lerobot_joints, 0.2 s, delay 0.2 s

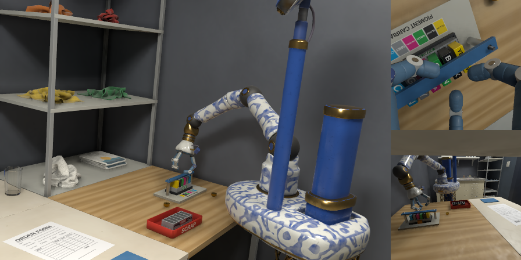R joints 22 60 35 76 -13 57 -51, 597 70 113, -11 33 -94, 54 81 22, 36, tips 0 -30 132, 21 12 131, -21 12 131. Torso joints 524. Base. Camera -920 1199 687, 77 -61 -19, -60 -79 10
{"j1.pos": 21.6, "j2.pos": 59.9, "j3.pos": 35.2, "j4.pos": 75.9, "j5.pos": -12.9, "j6.pos": 57.3, "j7.pos": -50.6, "grip.pos": 25, "thumb_x.pos": 0.0, "thumb_y.pos": -29.5, "thumb_z.pos": 132.5, "index_x.pos": 21.0, "index_y.pos": 12.1, "index_z.pos": 130.9, "middle_x.pos": -21.0, "middle_y.pos": 12.3, "middle_z.pos": 130.7, "t1.pos": 524.4, "forward.pos": 0.0, "left.pos": 0.0, "turn_left.pos": 0.0}

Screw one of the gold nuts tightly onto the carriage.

{"j1.pos": 20.0, "j2.pos": 54.6, "j3.pos": 42.3, "j4.pos": 90.5, "j5.pos": -28.0, "j6.pos": 49.9, "j7.pos": -73.7, "grip.pos": 28, "thumb_x.pos": 0.0, "thumb_y.pos": -28.2, "thumb_z.pos": 132.5, "index_x.pos": 24.3, "index_y.pos": 13.9, "index_z.pos": 132.7, "middle_x.pos": -24.2, "middle_y.pos": 14.3, "middle_z.pos": 132.6, "t1.pos": 523.3, "forward.pos": 0.0, "left.pos": 0.0, "turn_left.pos": 0.0}
